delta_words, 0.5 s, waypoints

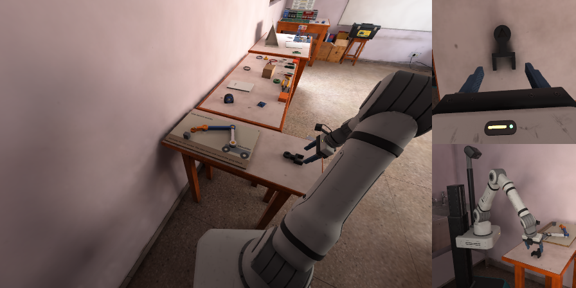R 449 596 489, -36 92 18, 40 -2 92, 81. Base. Camera 657, 0 73 69, 100 0 0

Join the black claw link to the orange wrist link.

R left 16 down 32 away 7 cw 1 B500500500
